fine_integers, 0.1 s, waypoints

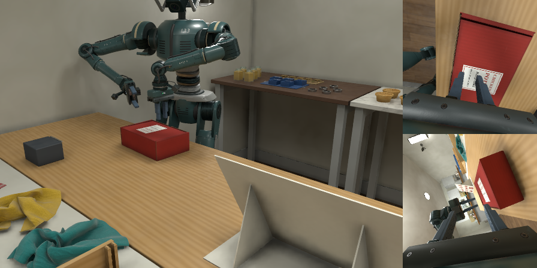R 331 -112 176, 70 70 -15, -19 -2 -98, 60. L 438 89 142, 0 1 -100, 91 -41 0, 26. Base. Camera 1798 853 586, -87 -37 -32, -39 92 -1
33121,-11220,17596,-15697,7668,-4923,6037,43759,8864,14239,-26306,-17018,-75,2613,0,0,0

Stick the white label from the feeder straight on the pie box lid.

33148,-11199,17515,-15702,7676,-4918,6037,45925,14742,15928,-26188,-17213,-38,6013,7,19,1
